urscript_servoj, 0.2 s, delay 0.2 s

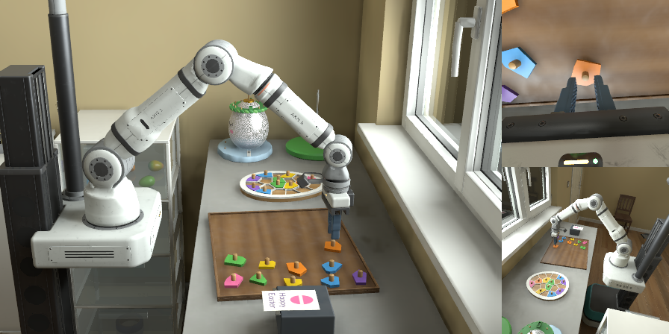R joints 9 41 90 0 49 -15, 650 -92 56, 0 0 -100, -11 99 0, 25. Torso joints 409. Camera 407 -1610 809, 2 94 -35, 100 -2 0
servoj([0.1552, 0.7236, 1.5626, 0.0042, 0.8550, -0.2658])
rq_move(198)
set_torso([0.409])

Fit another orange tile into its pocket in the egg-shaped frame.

servoj([0.1552, 0.7531, 1.5674, 0.0044, 0.8203, -0.2666])
